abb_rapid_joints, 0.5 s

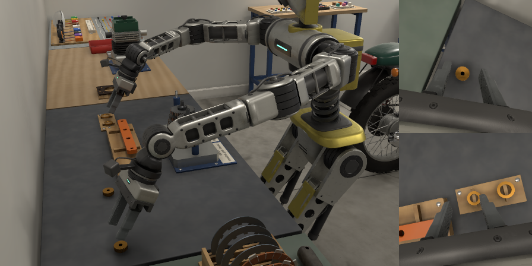R joints 85 39 -91 76 -112 61 41, 639 -237 78, 50 1 -87, 2 -100 -1, 47. L joints 89 37 -108 35 -81 49 10, 683 443 64, 49 10 -87, 20 -98 0, 48. Torso joints 372. Base. Camera 710 1248 648, -23 -88 -42, -97 26 -1
T_ROB_R: MoveAbsJ [85.1,39.3,-91.0,75.7,-111.8,61.1,41.3], vmax, fine, tool0;
T_ROB_R: g_MoveTo 47.1;
T_ROB_L: MoveAbsJ [89.0,37.1,-107.6,35.0,-80.6,49.2,10.3], vmax, fine, tool0;
T_ROB_L: g_MoveTo 47.7;
Set_torso [372.0];
Set_base [0.0,0.0,0.0];

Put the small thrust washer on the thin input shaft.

T_ROB_R: MoveAbsJ [83.9,38.5,-90.7,70.8,-110.6,58.8,37.1], vmax, fine, tool0;
T_ROB_L: MoveAbsJ [88.8,37.0,-107.6,34.8,-80.6,49.1,10.3], vmax, fine, tool0;
